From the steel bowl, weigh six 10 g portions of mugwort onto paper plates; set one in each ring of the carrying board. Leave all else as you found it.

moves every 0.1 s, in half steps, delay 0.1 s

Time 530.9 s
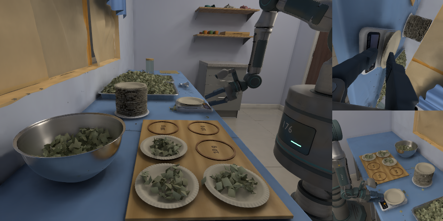C520 R556565503410544507456410504026e618443484

R493494491499510490506
R486490483498518478512
R481486476497524472500
R482486476494524473508
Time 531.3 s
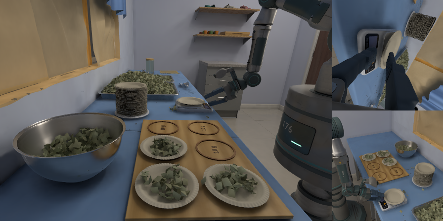C520 R554564502414550512451413507036e614439481

R483488477493524473500
R484486475493524473505
R487486475492524473500
R487486473489524474506
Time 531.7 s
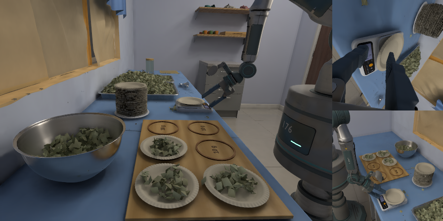C520 R550563497428566523437425520049e604427469

R486486475488524474500
R486486473489524474506
R487484473488524475500
R487484471487524475505
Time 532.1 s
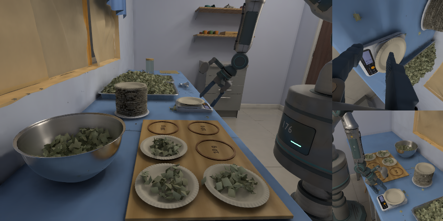C520 R547560492445579528430439536061e596417456

R488484472487524478500
R488486470484524479506
R488484472482524478500
R488486471484522479500
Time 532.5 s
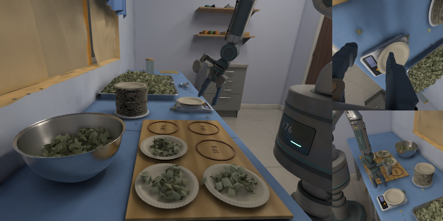C520 R545558487463589527429454554072e591412445

R492488481490514488500
R499494490
hold
hold
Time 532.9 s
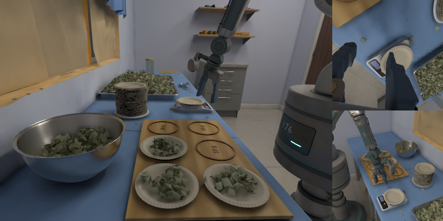C520 R543556483475594523431466564072e589410441

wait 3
R501498499
hold
hold
R458492482500492500500
R418488465500482500500
